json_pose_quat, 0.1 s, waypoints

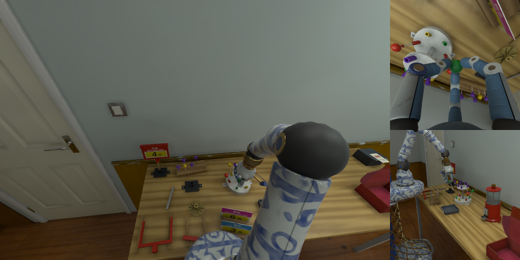R 427 -146 200, 14 2 -99, 1 100 2, 19, tips 0 -16 146, 16 10 146, -15 9 146. Base. Camera 27 141 845, 80 -9 -59, -12 -99 0
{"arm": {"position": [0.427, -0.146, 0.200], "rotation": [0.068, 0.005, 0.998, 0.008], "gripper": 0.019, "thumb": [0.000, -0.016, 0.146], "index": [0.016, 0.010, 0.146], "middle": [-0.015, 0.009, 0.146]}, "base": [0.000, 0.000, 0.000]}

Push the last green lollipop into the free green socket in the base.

{"arm": {"position": [0.432, -0.149, 0.174], "rotation": [0.074, -0.014, 0.997, 0.000], "gripper": 0.004, "thumb": [0.000, -0.010, 0.143], "index": [0.007, 0.004, 0.141], "middle": [-0.007, 0.005, 0.142]}, "base": [0.000, 0.000, -0.001]}
